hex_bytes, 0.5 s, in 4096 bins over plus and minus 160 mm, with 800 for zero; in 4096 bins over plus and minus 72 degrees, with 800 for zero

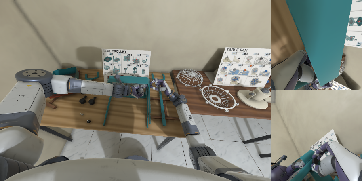R 114 457 447, -100 0 6, 5 -52 86, 14, tips 14 31 124, 24 59 126, 6 62 125, -10 40 59, -21 40 54. L 69 462 435, 92 -3 40, 7 -97 -23, 0, tips 16 -39 125, 16 -52 126, 6 -44 65, -10 -42 57, -22 -41 52. Base. Head 5 49. Camera 618, 0 76 65, 100 0 0

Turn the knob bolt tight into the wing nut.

80580880980B804C6EFF480C8058048008008008027F37F77F58157E97FC80F7E4800800800800800800FFF800800800800800800800800800800800800800800800800800800800800
